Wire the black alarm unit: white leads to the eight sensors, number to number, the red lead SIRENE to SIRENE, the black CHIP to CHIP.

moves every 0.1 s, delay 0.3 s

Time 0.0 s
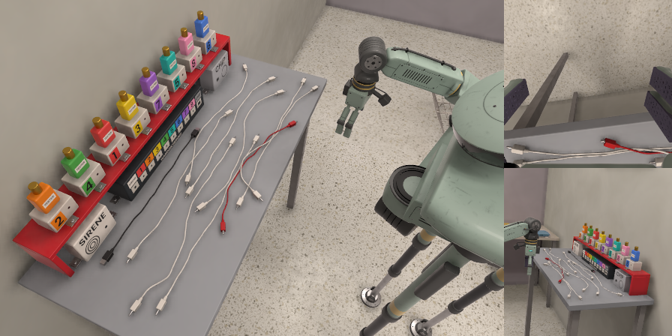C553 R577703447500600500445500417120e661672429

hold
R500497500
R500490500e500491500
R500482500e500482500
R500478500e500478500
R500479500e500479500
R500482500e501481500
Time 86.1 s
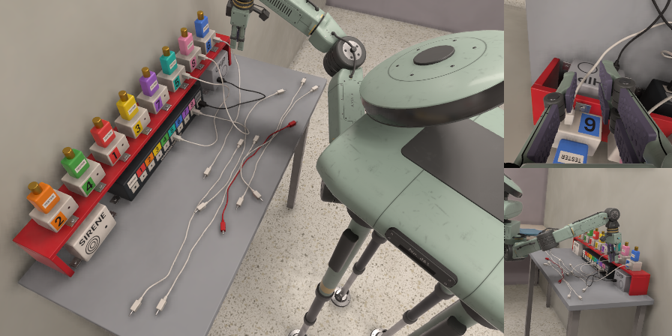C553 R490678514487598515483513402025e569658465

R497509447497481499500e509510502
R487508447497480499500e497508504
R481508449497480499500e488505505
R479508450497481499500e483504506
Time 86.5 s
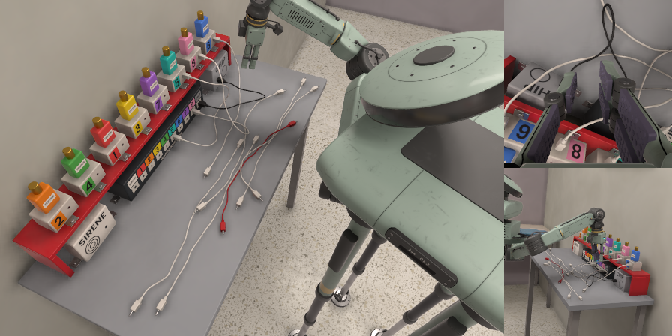C553 R497681492483598508512510401025e584663464

R477508449497480499500e478504507
R477507450497480499500e475503506
R478507449498480499500e472503506
R478507450498481499500e470502505
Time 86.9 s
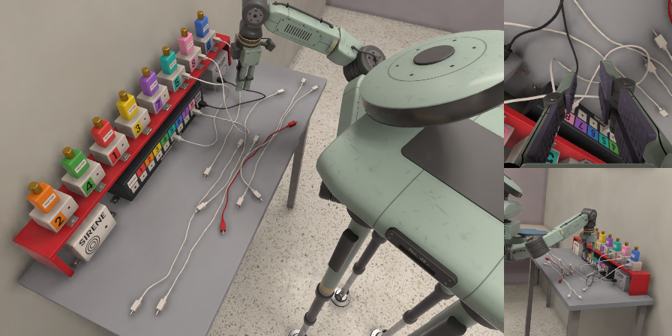C553 R491684472483599501537508407025e581665466

R478508449498481499500e467502504
R479509451498481499500e466501502
R479512451498480499500e463502501
R480516454498481499526e463505500
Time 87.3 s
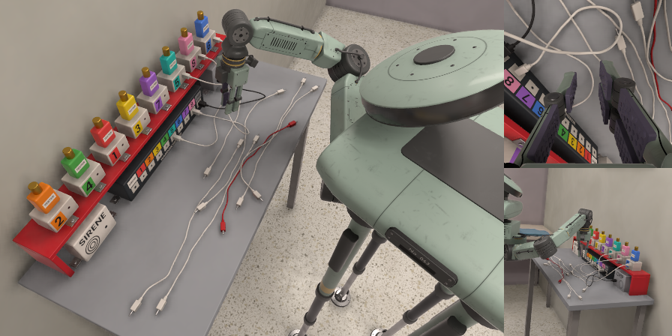C553 R480688448486599493565504424025e569666469

R483525459498482499500e466512501
R487531467499484499500e472515501
R491530475499488500500e480514501
R494523483499494500500e488511501
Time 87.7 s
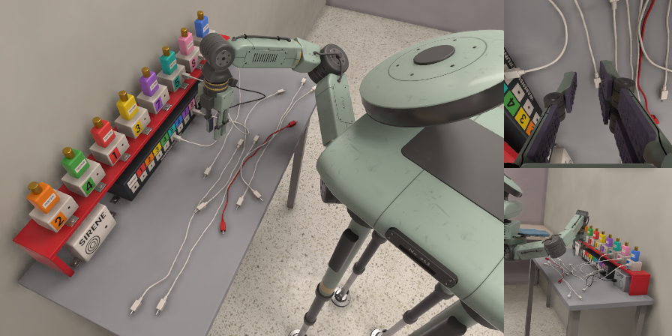C553 R471693427491599488584501446026e553667469

R497512492500498500500
hold
hold
R500499500
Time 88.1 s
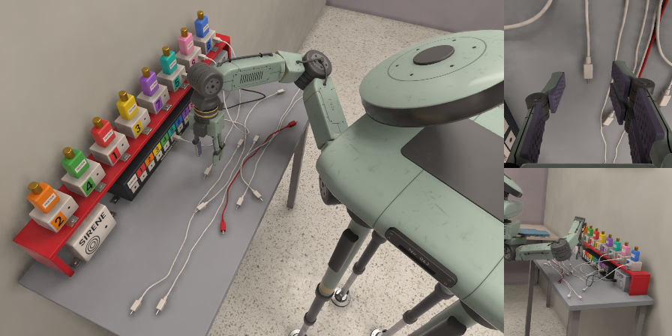C553 R467705415494599485592499461051e544672469

R500501500499500500474
R500506499
R500513500500500500500
R500518500
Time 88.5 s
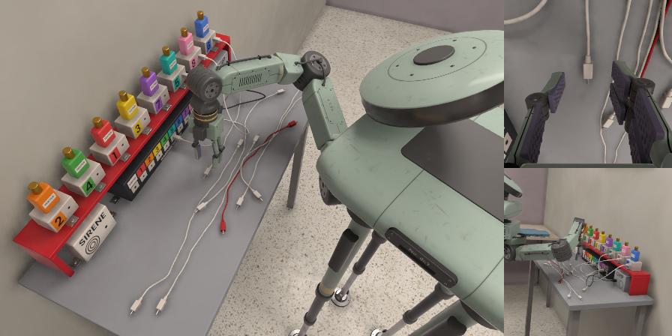C553 R467706415495599486592499462051e543673469

R500522500
R500519499e502508502
R500514500e502504501
R500506500
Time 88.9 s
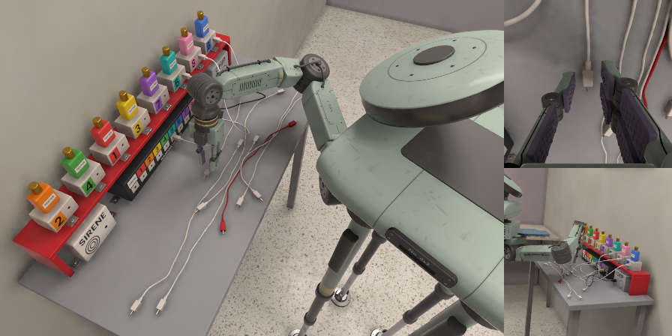C553 R467711414495599485592499462028e544676470

R500502500
hold
R500500500500500500475
hold
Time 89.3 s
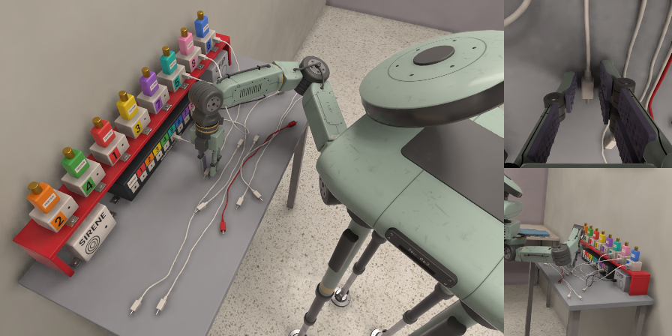C553 R467718414495599485592499462025e544678471

hold
hold
hold
hold
hold
